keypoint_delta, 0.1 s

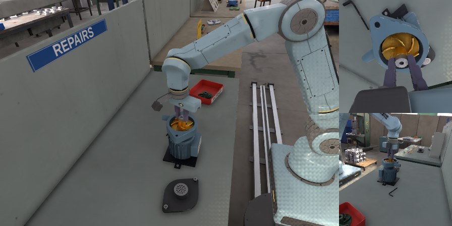R 10 462 589, 0 100 0, 78 0 -62, 22. Camera 648, -3 61 79, 100 6 0

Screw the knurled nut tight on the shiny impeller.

R501500501510500494488500505
